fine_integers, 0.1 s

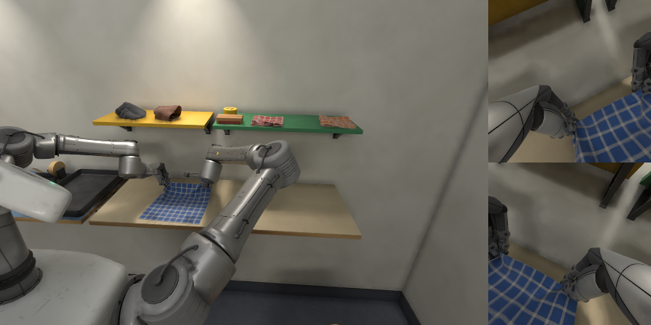R 776 -139 49, 30 24 -92, 95 -1 31, 0, tips 19 54 132, 28 59 137, 6 47 131, -12 51 132. L 780 39 50, 30 -22 -93, -95 1 -31, 0, tips 19 -51 134, 27 -59 137, 5 -49 134, -11 -51 132. Base. Camera -194 -364 622, 91 4 -42, 5 -100 2
77647,-13858,4903,21096,21750,5996,0,1928,5401,13210,2799,5927,13718,575,4695,13090,-1165,5133,13176,77970,3904,5006,-20866,21843,-5663,0,1872,-5145,13369,2651,-5927,13709,496,-4851,13395,-1137,-5101,13151,0,0,0

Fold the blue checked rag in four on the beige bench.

76608,-13808,5904,21100,21737,6010,0,2242,8258,11559,1946,3302,12501,543,4442,12917,-1166,5129,13177,76927,3958,6012,-20857,21842,-5668,0,2275,-8488,11473,1998,-3361,12526,582,-4111,12883,-1137,-5197,13160,-13,0,-3
